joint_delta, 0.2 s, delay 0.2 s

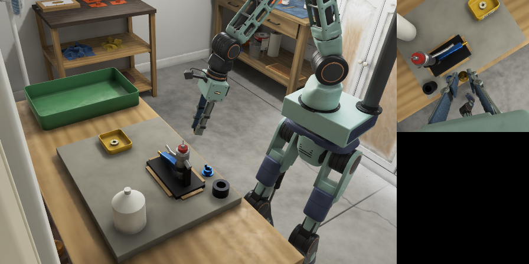R joints 45 17 27 122 -19 30 -159, 461 -173 1016, 23 -12 -97, -42 -91 1, 27. Torso joints 404. Base. Camera 1143 560 1698, -56 -60 -58, -75 66 4

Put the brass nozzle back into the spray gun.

R481479535384537644506492 B500500500
